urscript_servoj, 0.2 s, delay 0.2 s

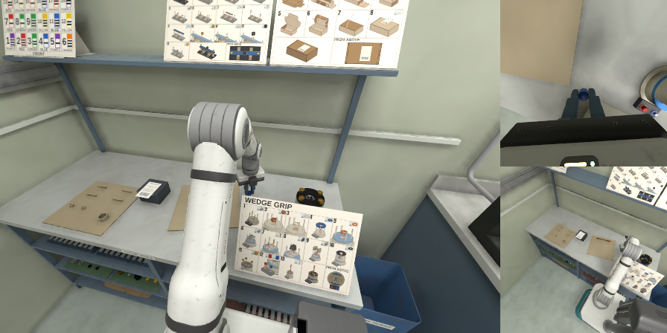R joints 88 31 100 3 45 147, 85 -555 184, 4 -6 -100, -85 -53 -1, 17. Torso joints 592. Base. Head -77 36. Camera -58 64 780, 18 -79 -59, -98 -22 0
servoj([1.5422, 0.5483, 1.7503, 0.0594, 0.7859, 2.5659])
rq_move(216)
set_torso([0.592])
set_base([0.000, 0.000, 0.0000])
set_head([-1.3497, 0.6249])

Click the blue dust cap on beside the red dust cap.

servoj([1.7477, 0.5871, 1.6760, 0.0436, 0.8146, 2.6037])
rq_move(235)
set_base([0.000, 0.000, 0.0001])
